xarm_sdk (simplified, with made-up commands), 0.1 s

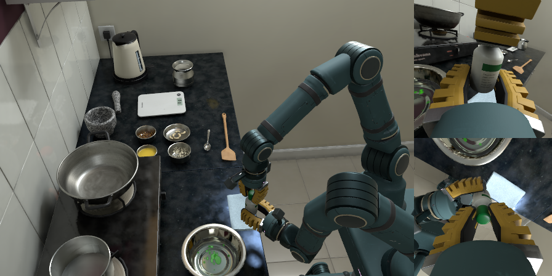R 491 -96 202, 0 1 -100, 63 -77 -1, 17. L 491 -94 135, 67 -74 -1, -74 -67 0, 35. Camera 660 602 1073, -4 -74 -67, -100 7 -2
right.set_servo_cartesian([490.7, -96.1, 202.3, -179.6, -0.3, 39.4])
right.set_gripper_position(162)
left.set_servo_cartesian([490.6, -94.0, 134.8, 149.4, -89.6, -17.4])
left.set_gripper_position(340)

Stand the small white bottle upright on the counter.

right.set_servo_cartesian([490.8, -97.1, 201.0, -179.7, -0.2, 39.3])
right.set_gripper_position(41)
left.set_servo_cartesian([490.6, -94.0, 135.8, 149.3, -89.6, -16.8])
left.set_gripper_position(662)
